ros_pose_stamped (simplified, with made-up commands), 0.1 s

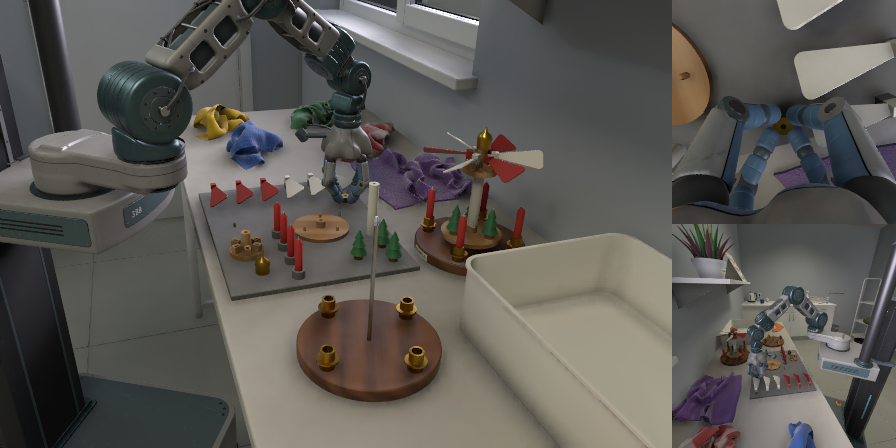R 486 325 32, 0 0 -100, 55 84 0, 18, tips 0 -18 157, 17 0 157, 0 19 157, -21 0 157. Base. Camera 683 -854 563, -16 88 -45, 98 19 3
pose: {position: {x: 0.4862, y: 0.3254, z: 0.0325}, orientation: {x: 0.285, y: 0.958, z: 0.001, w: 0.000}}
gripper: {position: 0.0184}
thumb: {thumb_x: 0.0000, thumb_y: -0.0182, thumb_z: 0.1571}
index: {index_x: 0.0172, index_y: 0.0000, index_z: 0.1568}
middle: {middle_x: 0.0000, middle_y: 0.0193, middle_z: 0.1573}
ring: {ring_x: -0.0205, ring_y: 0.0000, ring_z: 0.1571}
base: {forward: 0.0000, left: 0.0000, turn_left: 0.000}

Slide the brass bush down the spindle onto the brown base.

pose: {position: {x: 0.4880, y: 0.3044, z: 0.0633}, orientation: {x: 0.285, y: 0.958, z: 0.001, w: 0.000}}
gripper: {position: 0.0040}
thumb: {thumb_x: 0.0000, thumb_y: -0.0108, thumb_z: 0.1539}
index: {index_x: 0.0060, index_y: 0.0000, index_z: 0.1515}
middle: {middle_x: 0.0000, middle_y: 0.0076, middle_z: 0.1517}
ring: {ring_x: -0.0083, ring_y: 0.0000, ring_z: 0.1516}
